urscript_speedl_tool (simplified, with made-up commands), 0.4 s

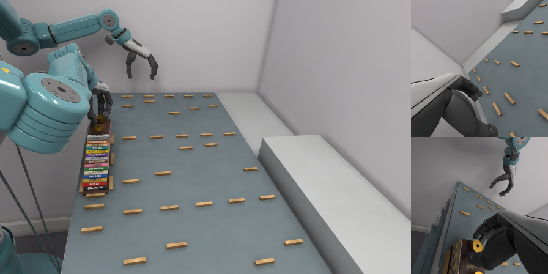R -272 429 756, 1 100 0, 28 0 96, 28, tips 15 26 124, 24 69 126, 6 68 125. L -206 409 1069, 0 100 0, -97 0 -24, 66, tips 15 -7 124, 21 -87 126, 4 -87 125. Base. Camera 512, 5 52 85, 99 -10 0

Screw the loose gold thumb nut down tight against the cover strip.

right: speedl(in_tool([-0.004, 0.000, 0.001, 0.01, 0.00, -1.57]), a=5)
right: rq_move(180)
right: set_thumb([0.000, 0.000, 0.000])
right: set_index([0.000, 0.000, 0.000])
right: set_middle([0.000, 0.000, 0.000])
left: speedl(in_tool([0.000, 0.000, 0.000, 0.00, 0.00, 0.00]), a=5)
left: rq_move(81)
left: set_thumb([0.000, 0.000, 0.000])
left: set_index([0.000, 0.000, 0.000])
left: set_middle([0.000, 0.000, 0.000])
set_base([0.000, 0.000, 0.000])
